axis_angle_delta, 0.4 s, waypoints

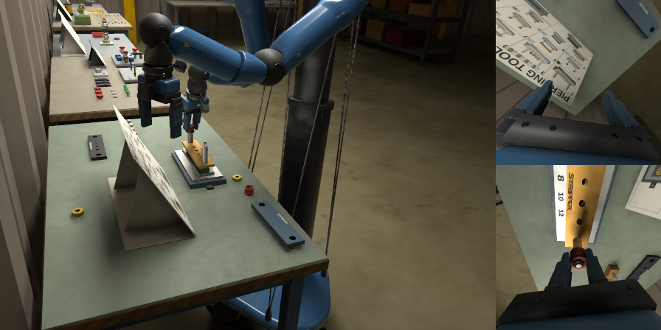R 240 -295 138, -6 -25 -97, 97 -22 0, 29. L 639 -3 326, 0 0 -100, 0 100 0, 94. Base. Camera 1257 710 691, -73 -52 -44, -60 80 5

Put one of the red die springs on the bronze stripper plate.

right position: 0.0 0.0 -3.3; rotation: -0.24 -0.93 0.28 0.2; gripper: 0.0
left position: 0.0 0.0 0.0
base: 0.0 0.0 0.0
